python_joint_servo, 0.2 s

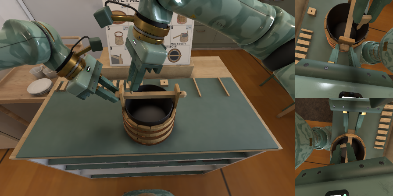R joints 100 17 -69 105 139 -112 18, 402 28 254, -11 32 -94, 95 32 0, 17. L joints 98 53 -82 124 124 -73 0, 419 93 190, 2 -58 -81, -100 -2 -1, 27. Torso joints 275. Base. Camera 168 -2 483, 62 -2 -78, -3 -100 0
right.servo_j([1.753, 0.298, -1.199, 1.825, 2.428, -1.953, 0.308])
right.gripper.move(0.017)
left.servo_j([1.707, 0.928, -1.431, 2.163, 2.164, -1.278, -0.004])
left.gripper.move(0.027)
torso.move(0.275)
base.move(0.000, 0.000, 0.000)

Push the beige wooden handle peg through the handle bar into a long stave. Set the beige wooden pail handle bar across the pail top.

right.servo_j([1.845, 0.392, -1.193, 1.852, 2.536, -1.974, 0.358])
right.gripper.move(0.000)
left.servo_j([1.708, 0.927, -1.431, 2.164, 2.163, -1.279, -0.001])
left.gripper.move(0.000)
